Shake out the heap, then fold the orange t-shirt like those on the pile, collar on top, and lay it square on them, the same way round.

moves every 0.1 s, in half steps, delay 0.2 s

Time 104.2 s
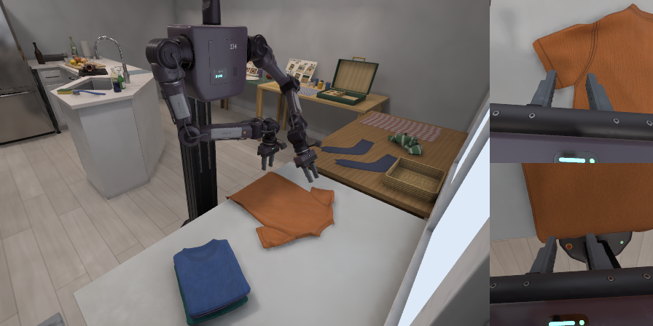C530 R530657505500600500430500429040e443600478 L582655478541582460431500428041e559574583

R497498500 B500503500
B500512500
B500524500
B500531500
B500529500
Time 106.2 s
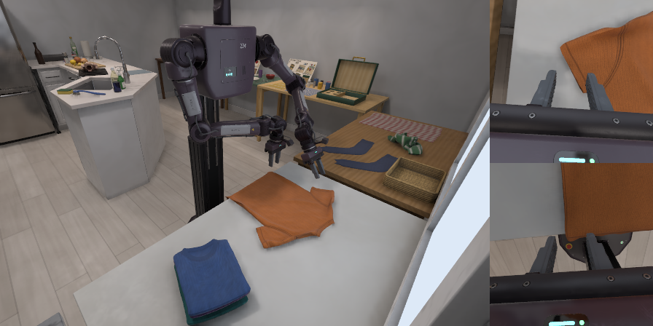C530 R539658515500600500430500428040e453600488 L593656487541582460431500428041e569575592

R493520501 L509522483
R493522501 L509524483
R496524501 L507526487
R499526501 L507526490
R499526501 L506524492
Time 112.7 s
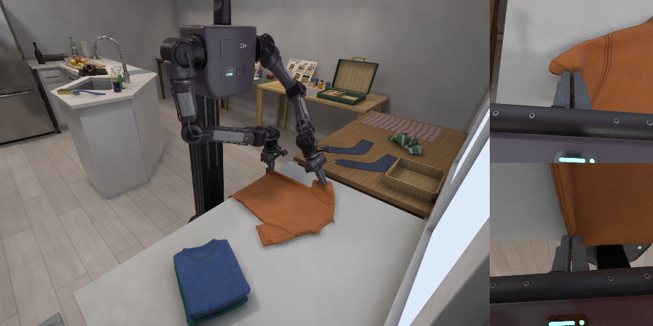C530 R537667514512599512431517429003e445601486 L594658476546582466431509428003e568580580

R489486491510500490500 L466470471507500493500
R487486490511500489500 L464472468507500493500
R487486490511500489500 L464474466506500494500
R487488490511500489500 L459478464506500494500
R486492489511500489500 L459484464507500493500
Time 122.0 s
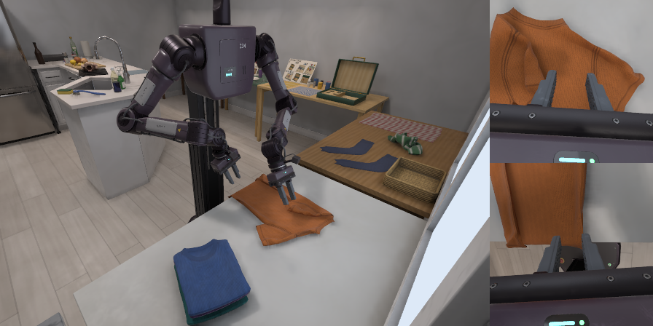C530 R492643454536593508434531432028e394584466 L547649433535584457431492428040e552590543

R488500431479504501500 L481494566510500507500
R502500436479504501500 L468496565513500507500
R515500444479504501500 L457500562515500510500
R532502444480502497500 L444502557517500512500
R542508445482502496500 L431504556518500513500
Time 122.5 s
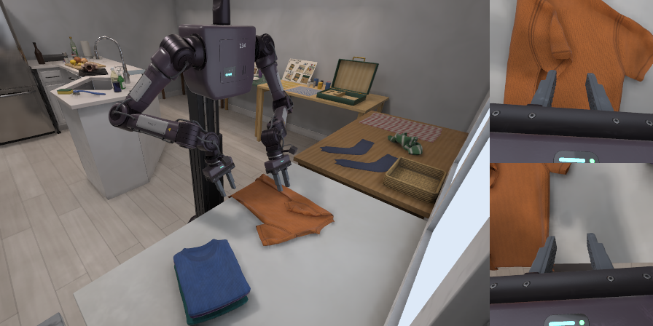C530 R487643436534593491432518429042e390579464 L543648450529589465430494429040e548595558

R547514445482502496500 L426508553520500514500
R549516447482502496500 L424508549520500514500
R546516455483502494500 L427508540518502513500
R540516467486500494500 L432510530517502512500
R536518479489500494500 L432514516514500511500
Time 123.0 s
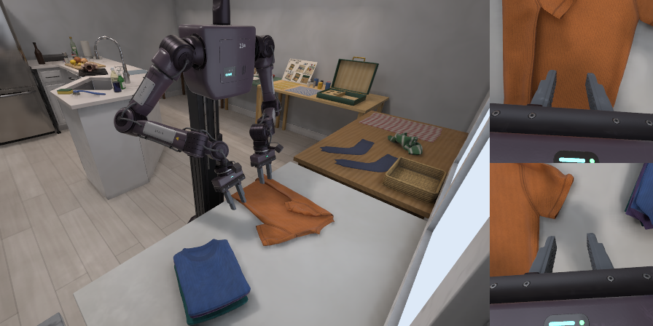C530 R499646418536589472430506428042e397583459 L524649467516597482431498428040e533600564

R536518488490500496500 L432514505511500511500
R537518498492500497500 L432516496510500510500
R535518505493500496500 L432516488508500509500
R531518509494500497500 L438516482508500509500
R527514510494500497500 L446514482507500507500
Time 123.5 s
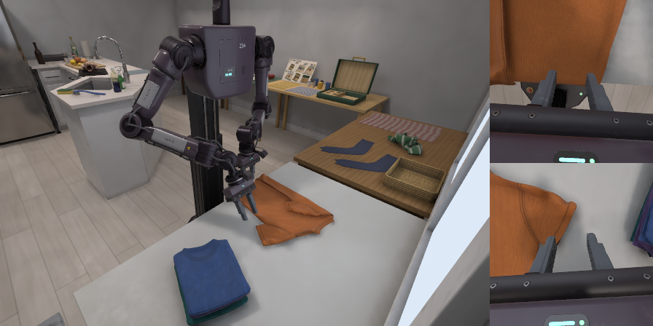C530 R509652412540584463430501428042e403586455 L504654470505600495430500429040e521601560

R517508509 L469508491
hold
hold
hold
hold
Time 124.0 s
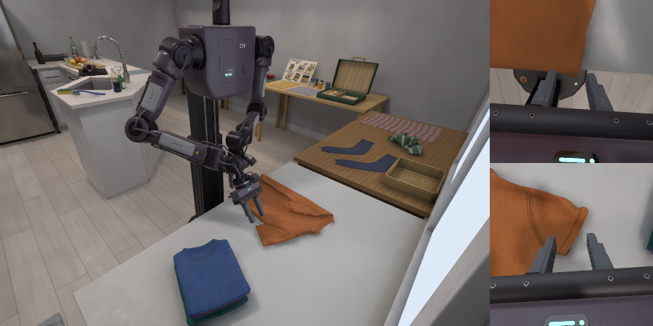C530 R515656413541582460430500428042e407587455 L493657466501600500430501429040e516601553

R499498501
R501502496500504500500 L499502501
R509506486500508500500 L496506501
R516512479500512500500 L494510500
R517516475500516500500 L494512500
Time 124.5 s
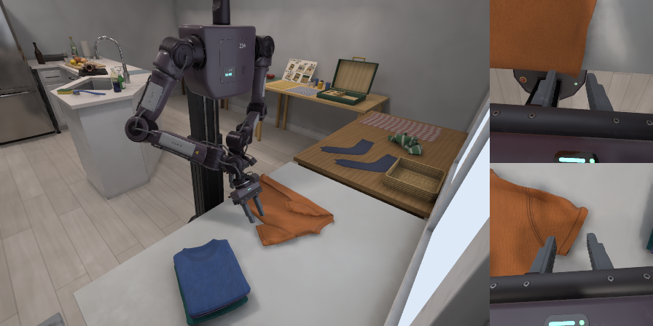C530 R515656413541582460429500429042e408588455 L493657466501600500430501429040e516601554

R516518473500518500500 L494516500
R513522476500518500500 L493522501
R510524479499518501500 L494524500
R509524483499518501500 L496526501
R507524487499514499500 L497526503
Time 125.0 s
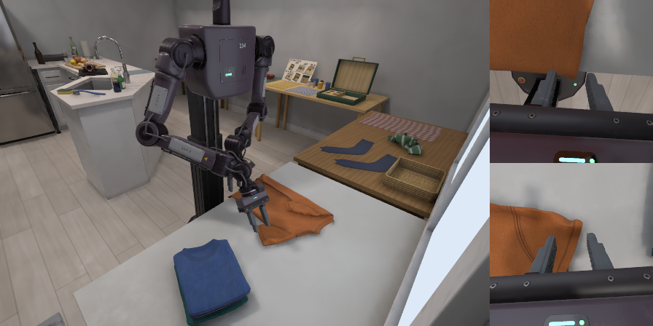C530 R519661406534582455420501440042e417592455 L491662466501600500430501429040e516600552

R504526490 L500528503
R503526494500502500500 L500530503
R503526497 L499528501
R503518500 L499520501
L501508501
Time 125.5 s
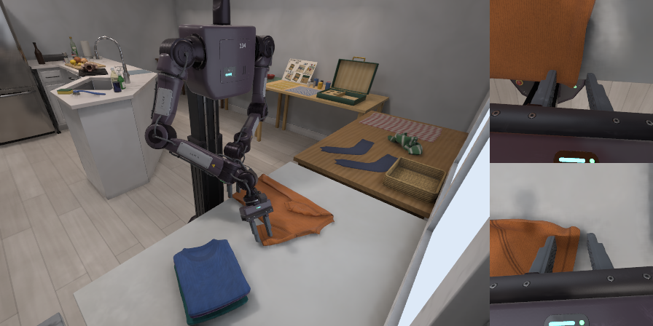C530 R521669401529582451414500449042e424594455 L491670466501600500430501429040e516600551

R497502503
hold
hold
hold
hold
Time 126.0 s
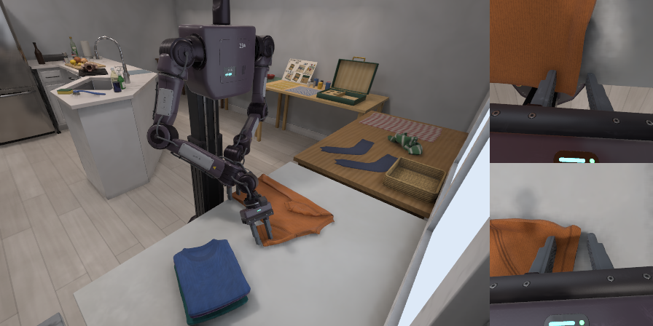C530 R522671401530582451414501449042e425594455 L491672465501600500430501429040e517600550

hold
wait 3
R497502503500500500497 L500502503499500501497
hold
hold
hold
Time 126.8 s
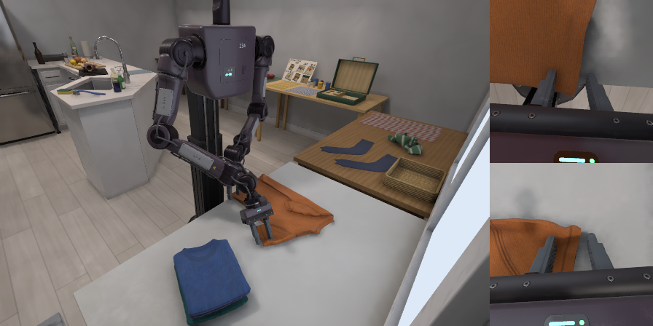C530 R522671401530582451414501449042e425594455 L491672465501600500430500428040e516600550

L500502503500500500497
R497502503500500503497
L500502503500500500497
R497502503499500501497
L500502503499500501497
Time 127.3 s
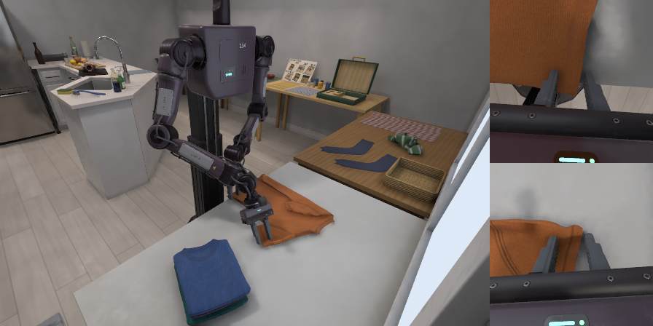C530 R522671401530582451414501449036e425594455 L491672465501600500430501428035e516600550

R497502503501500501497
L500502503500500500497
R497502503500500503497
L500502503499500501497
R496502501499500501497
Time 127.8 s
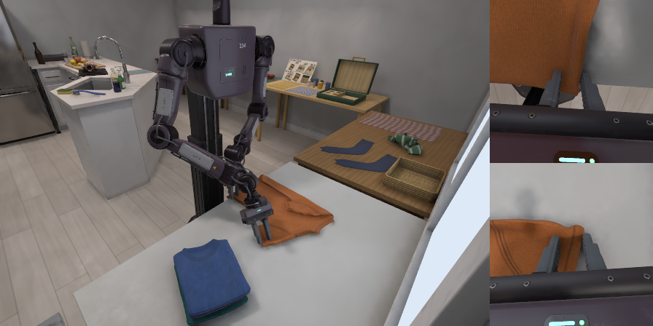C530 R522671401530582451414501449030e425594455 L491672466501600500430501428026e517600550

L500502503500500500497
R497502503500500500497
L499502501500500500497
R496502501500500503497
L500502503499500501497
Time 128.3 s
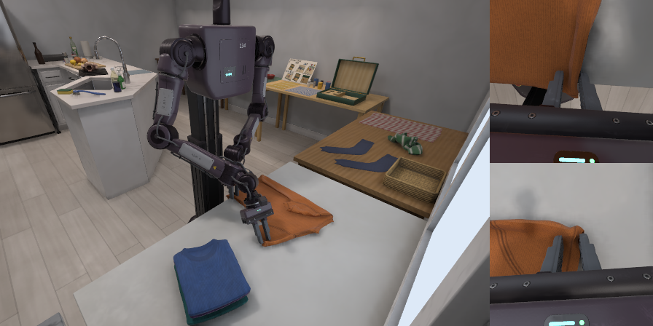C530 R522671401530582451414501449022e425594455 L491672466501600500430501428021e517600550

R499502501500500500497
L500502503500500500497
R497502503501500501497
L500502503501500501497
R497502503499500501497
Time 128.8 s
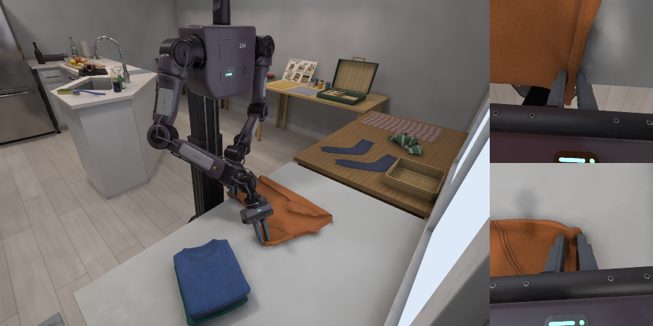C530 R522671401530582451414501449016e425594455 L491672465501600500430500428014e516600550

L500502503500500500497
R496502501500500503497
L501504504500500500497
R497502503500500500497
hold
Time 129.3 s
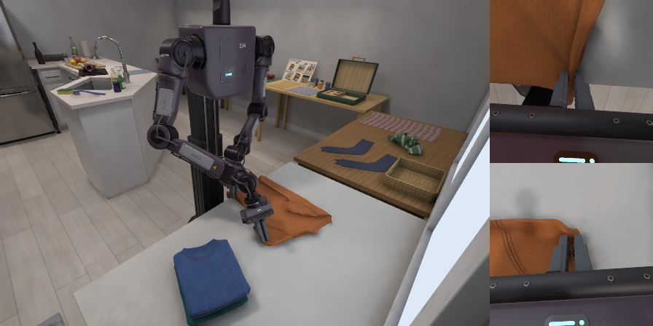C530 R522671401530582451414500449007e425594455 L491672465500600500431501428008e516600550

hold
hold
hold
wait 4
Re500494483
Re499486467
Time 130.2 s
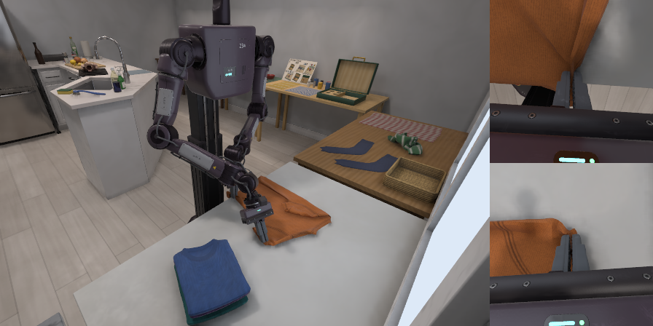C530 R522671401530582450414501449003e425594455 L491672465500600500431500428004e516600550

R499504501e500482463
Re502480462
R499498504500498503500e502480465 L501500504499502501500
R500482506497496506500e499484476 L501496504496502504500
R504466507494494508500 L503490506493500507500
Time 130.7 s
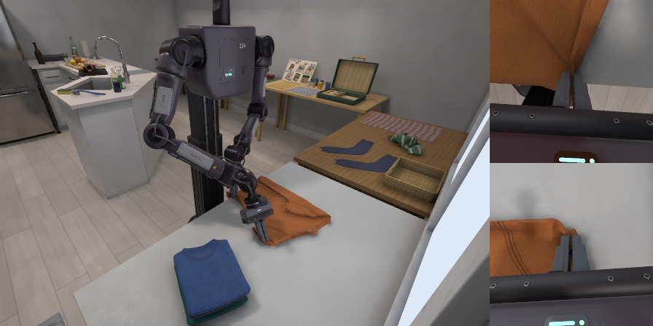C530 R522671401530581450414501449003e425590448 L491672465500600500431500428004e516600550

R508458511493492507500 L503484509490500510500e504504524
R511456514491492508500 L504482507490500510500e503504525
R513458513491492508500 L504484507490500510500
R514460514491492508500 L506486509490500510500
R517464517493492510500 L507486507490500510500
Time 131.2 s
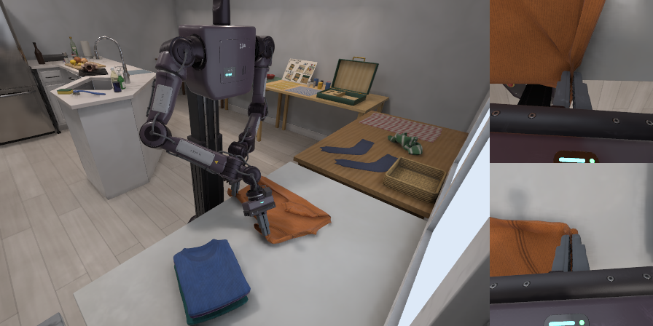C530 R523663403527581448417492444003e424587443 L492669466493600494430491429004e517601556

R521464521493492510500 L510486510490500510500
R525466526491492511500 L510486513490500510500
R529466530491492511500 L511486514490500510500
R532466533493492510500 L513488516487500510500
R536466534493492510500 L514488517487500510500
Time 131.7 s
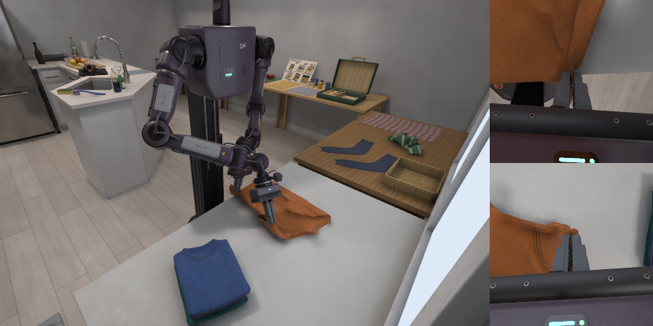C530 R529653408524579444423480439003e428585439 L494665468484597484432477430004e513601565

R539470537491492511500 L517488517490500510500
R541476539491492511500 L517490517490500510500
R541480539493492510500 L517492517489500511500
R542486540493492510500 L517492517489500511500
R539494540493492513500 L515496519490498510500
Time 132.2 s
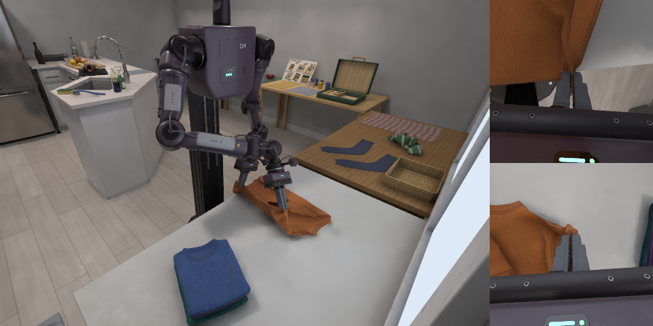C530 R539645417521577440431468435003e440584436 L498662472475593474435464433004e507600574

R541498541493492513500 L515498519489500511500
R543502542493492513500 L517500520489500511500
R543506542493492513500 L517500517489500511500
R541510541494492511500 L517500517489500511500
R538510539494492511500 L515502519489500511500
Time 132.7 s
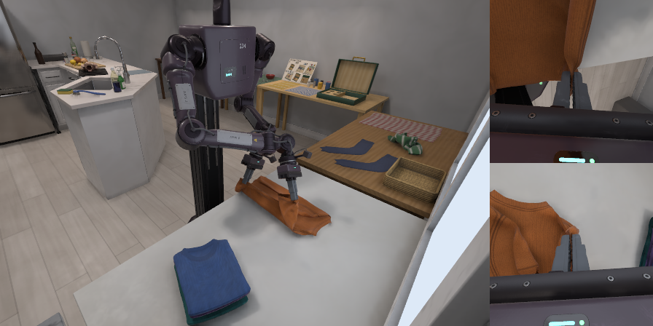C530 R551643428517575436441456433003e457583439 L503661477465586464440450438004e497598577

R536512534493492513500 L514502517490500510500
R532514533493492513500 L511502514490500510500
R525516526494492511500 L508502511489500511500
R521520521496492513500 L507504510489500511500
R518526519494492514500 L507508507489500511500
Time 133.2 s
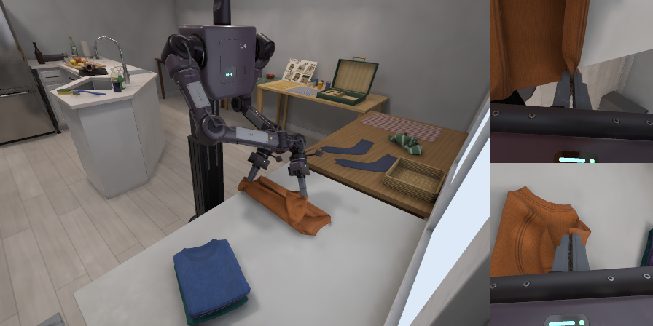C530 R561646437513573432451446432003e472583447 L507662481457579456445439443004e495597576

R515532519494492514500 L507510507489500511500
R513536516494494511500 L504510507490500510500
R510538513496494510500 L503510506490500510500e524506502
R507538510497494511500 L501510504490500510500e530506505
R504532507497494508500 L501510504493500507500e527504505
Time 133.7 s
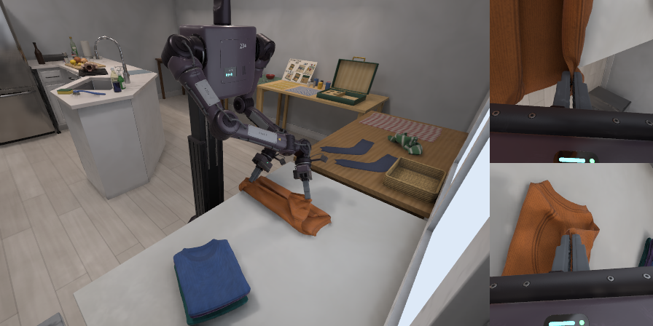C530 R567655443509570429464435433003e482582458 L510664483448567447453426452004e498598575

R501514504499496504500
hold
hold
hold
hold
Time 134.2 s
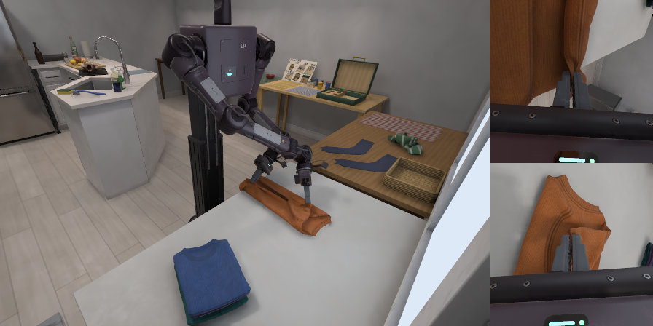C530 R569662444507569428471432433003e488580466 L511666484445562444457421456004e503599577

hold
R497498500
hold
R496498499
hold
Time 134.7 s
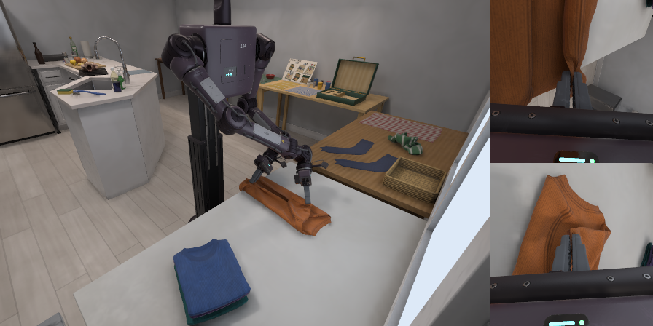C530 R569662444507569428471432433003e487580465 L510666484445562444457421455004e503599577

hold
R496500499 L494500497
R494502497 L490500493
R493502496 L487500490
R493502496 L486500489
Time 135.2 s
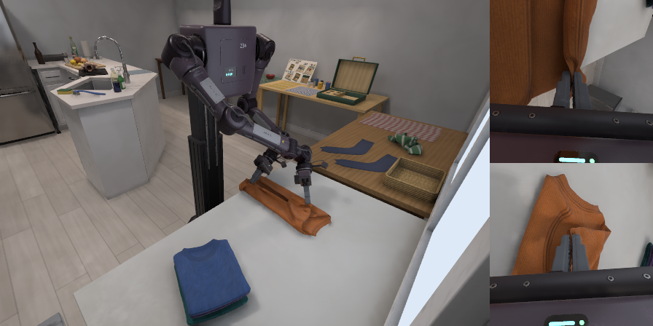C530 R569662444507569428471432433003e487581465 L510666484445562444457421455004e503599576

R493502496 L486500489
R493504496 L486500489
R494504497 L487500490
R494502497 L489500491
L493498496
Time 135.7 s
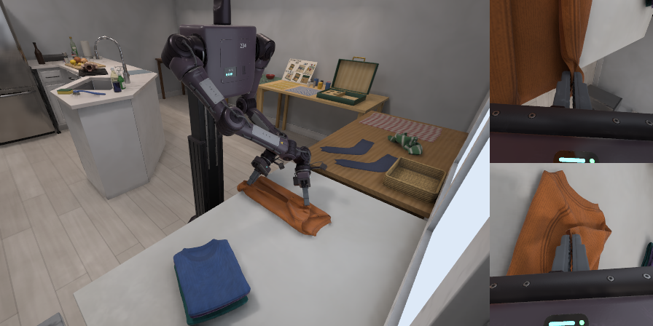C530 R568663443507569428471432433003e486581464 L507666481445562444457421455004e501599575

hold
hold
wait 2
R497498500500500500527 L497500500500500500524
hold
hold
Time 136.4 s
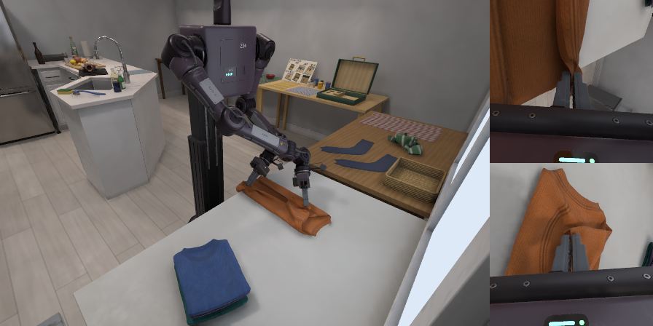C530 R567664442507569428471432433003e486581464 L506666480445562444457421455004e501599575

hold
hold
hold
hold
hold
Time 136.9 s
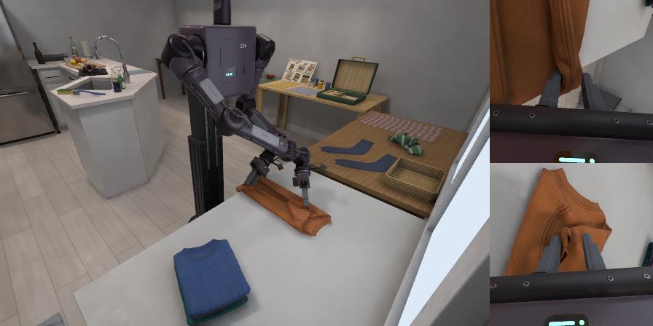C530 R567664442507569428471432433030e486581464 L506666479445562444457421455028e501599575

hold
R505494514500500497500 L511496514
R511488526503500494500 L525494529
R508480528507502490500 L529488533500500497500e520502523
R503474523510504487500 L529480533503500494500e529500533
R498466518510506485500 L528470529507500493500e541498541
R496462513513506482500 L529464527509500492500e549494547
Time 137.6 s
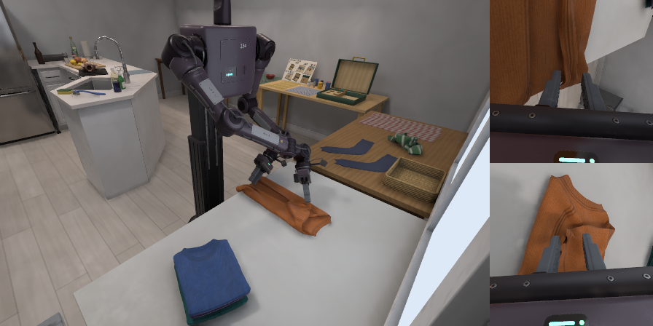C530 R569661447510571430467436431030e486582464 L511664485446563444456422455028e503599578

R486464503516506485500 L534464526509496486500e546490553
R475468491519506487500 L539466523507492482500e540484556
R463470477519504487500 L542468523507492479500e525486543
R452472465519504487500 L546470522506492477500e511488528
R444474457519504487500 L549472516507492476500
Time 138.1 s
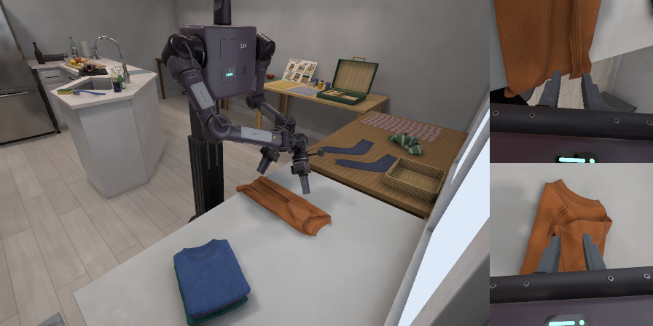C530 R566651448517579441455453424030e475585454 L522655493457573447448432447028e514596592

R443478453519504487500 L549474513507490476500
R443484455519504487500 L549478510506490477500
R444486460517504486500 L547482508506492477500
R448490464517502486500 L545484503504494479500
R451492467516502487500e430516529 L544484499503494480500
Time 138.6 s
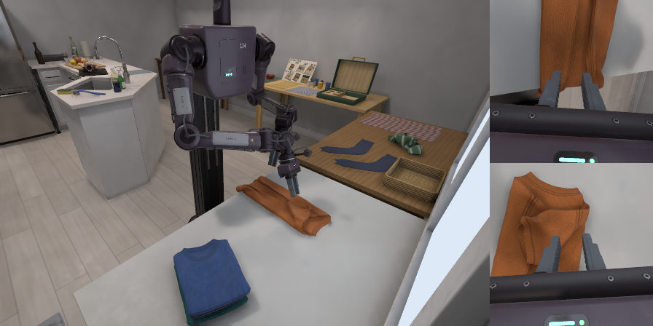C530 R551645436525586455447474419030e450591448 L536648496479584450440448439028e516593599

R451494467514502489500 L544486496503494480500
R452492468514500489500 L542488495502496482500
R452494471514500489500 L541490493503496483500
R454494473511500489500 L540490492503496483500
R455496474510500490500 L535490491500496483500
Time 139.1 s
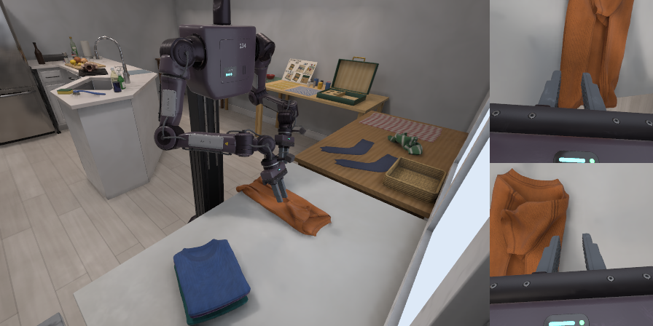C530 R537643426535588468444493417030e430596458 L549644496498588452435462434028e518593600

R456496475511500492500 L534494489502496484500
R458496477511502492500 L531496489502496487500
R465500481510502493500 L527496488500498489500
R479500490 L516498493500498492500
R493498496501500499500
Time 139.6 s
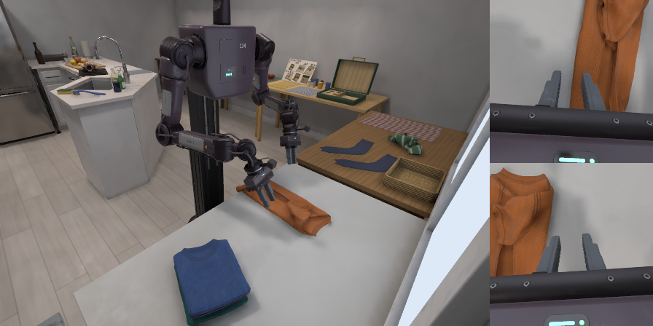C530 R526643420543587477444506417030e425599474 L558643493510588454433472431028e523593599

hold
hold
hold
hold
R501498501499494501516 L501498493503508497512
R506496503499486504500 L504496487506518494500
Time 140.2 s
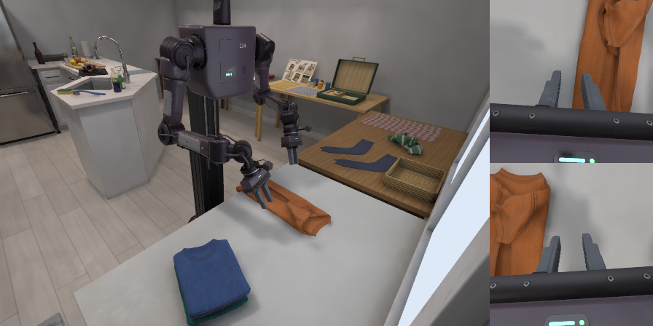C530 R524643419544587479444509418030e426600477 L560643492514588454433474431028e525592600

R508496500497482506500 L507494482504522493500
R511496500497482506500 L509494480504524493500
R510494502497480506500 L509494480506526492500
R510494502497478506500 L510494479507526490500
R514494500497478506500 L512494475509528492500
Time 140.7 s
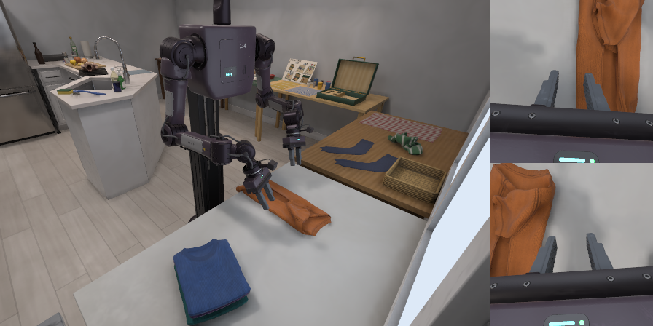C530 R526642418543588483454505411046e431600474 L561642488511589455421480442040e529595593

R516496499497478506500 L512494472507530493500
R516496499496476507500 L514494472507530490500
R517494500496476507500 L516494470507530490500
R520494500496474507500 L516494468507530490500
R520494497496474507500 L516496465507532490500
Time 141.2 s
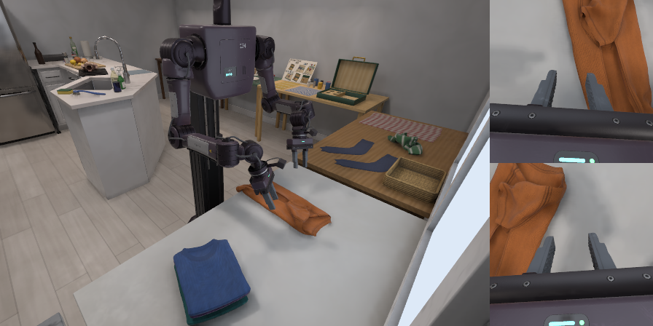C530 R530641418541591489475500403046e439600469 L565641480507591459407491465040e537597580

R520494497496474507500 L519496465507532490500
R523496497497474508500 L519496465507532490500
R523496497497474508500 L519498465507534490500
R523496497497474506500 L519498462509534492500
R524496499499470507500 L519498459509532494500
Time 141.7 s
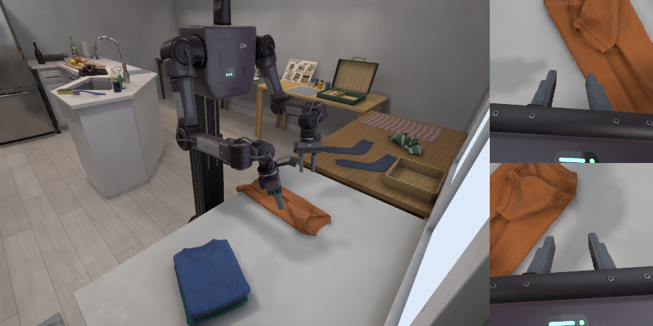C530 R536640417536593496500495400046e449597462 L571640470504593464400502495040e548595566

R524496496499468507500 L519498459507532499500
R528496495499468507500 L520500461506534500500
R528496495500468508500 L520498461506532500500
R527496496501468507500 L522498459506530500500
R528496498500468506500 L522498459506530500500
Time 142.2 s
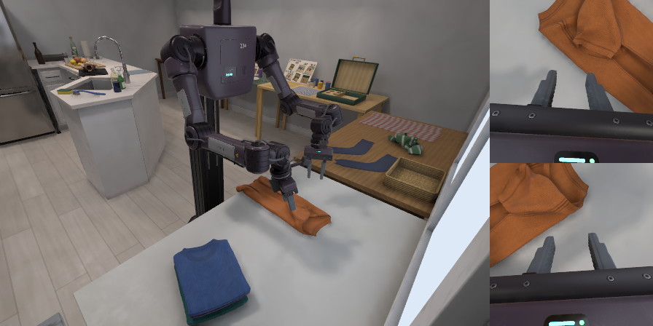C530 R543640416531595503526494404046e460591452 L576640459498595470403505524040e558588550

R528496495499470504500 L520498461507530499500
R528496495500472506500 L520496461507528499500
R528496495500474506500 L522496462506526500500
R526494495499476504500 L520498463506526500500
R524496496499478504500 L519498468504524499500
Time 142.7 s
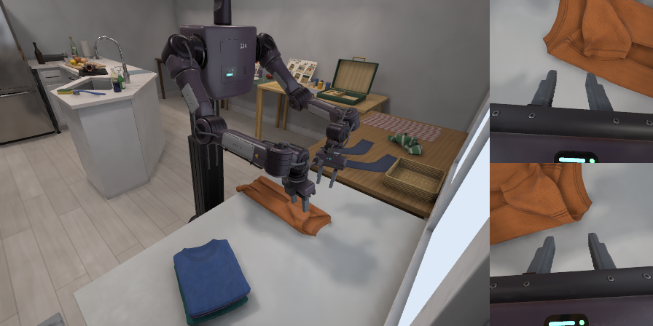C530 R552639414521597512557498418046e472580443 L583640446489597479416502554040e565575531

R520496497499480504500 L516498473503520500500
R510496499500488503500 L507498487
R501496501500496500500 L499496501501502499500
hold
L496496507499500499500
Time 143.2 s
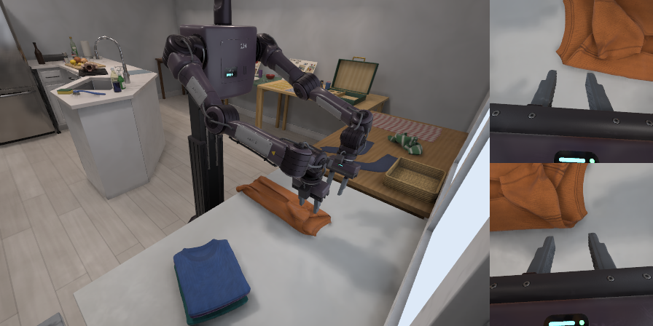C530 R559639412514598515572500430046e481569439 L588640437485598485428499570040e565558514

hold
hold
hold
hold
R496496504 L493496507
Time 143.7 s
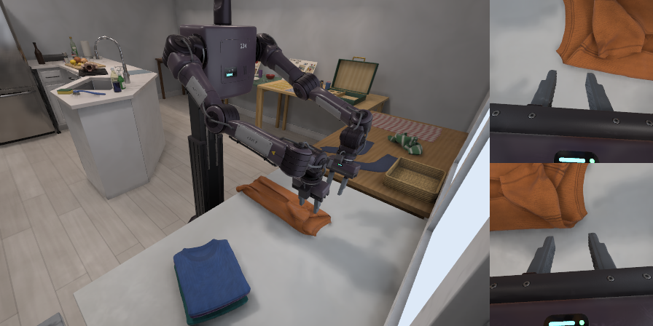C530 R559639412515598515572500430046e481569439 L588640437486598485428500570040e565558515

R496496507 L493496510
hold
hold
L496496504
L496496504
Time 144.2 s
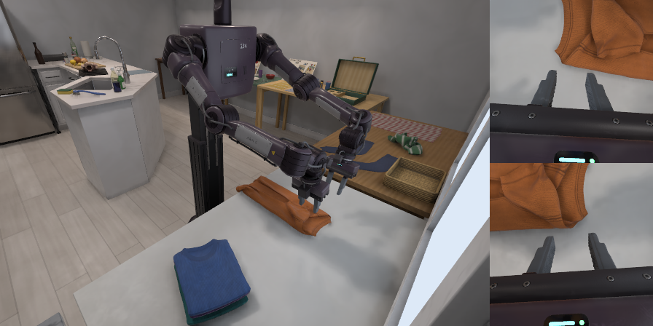C530 R559639412515598515572500430046e481569439 L588640438486598485429500570040e565559516

R497498503 L496498504
R497508503e504506499 L497508506e497504491
R497524503e504522499 L497524506e499522493
R497540503e504534499 L497538506e497532491
R497546503e504536499 L497546503e496534490
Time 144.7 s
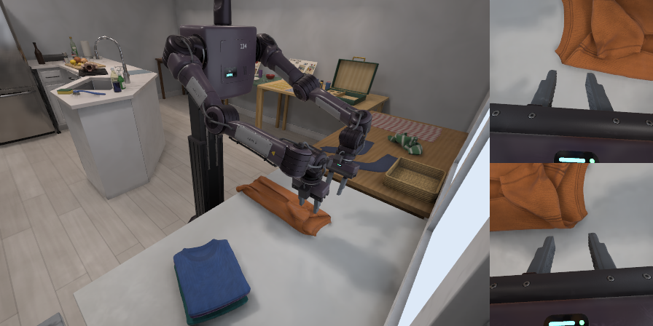C530 R559639412515598515572500430046e481570439 L588641438486598485428500570040e565560516

R497546503e504536499 L496546504e496532490
R497542503e504534499 L494542506e497532491
R496536504e504532499 L497534506e499532493
R496524504e506530497 L497524506e500532494
R497508503e506516497 Le500516494
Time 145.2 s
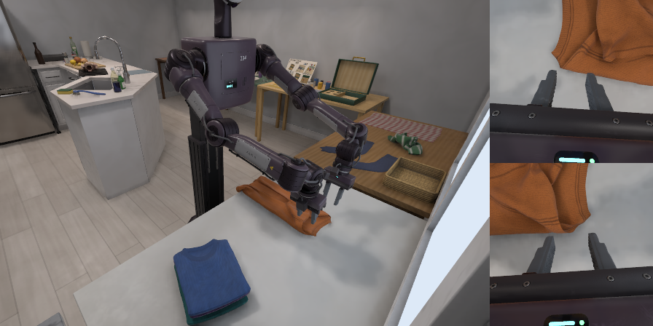C530 R559653412515598515572500430046e481582439 L588654438486598485428500570040e564572515

hold
hold
hold
hold
R503504503501508501500 L503504494501498501500
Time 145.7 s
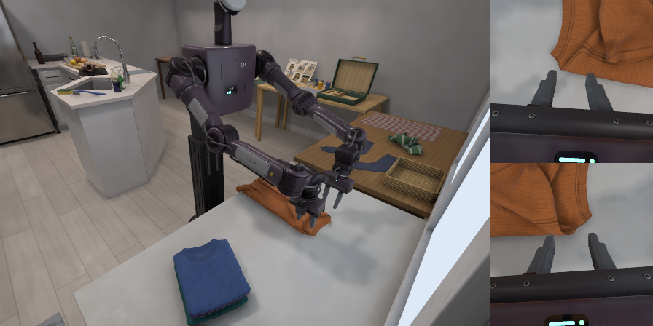C530 R559656412515598515572500430046e481587439 L588658438486598485428500570040e565577516

R507510504503516503500 L506512489503496503500e482452456
R508512503503518506500 L502518490503496503500e482466467
R506516503504520507500 L499522496504498504500e487490484
R506518506504520504500 L497520500504498504500
R501520504503516503500 L494522506504496504500
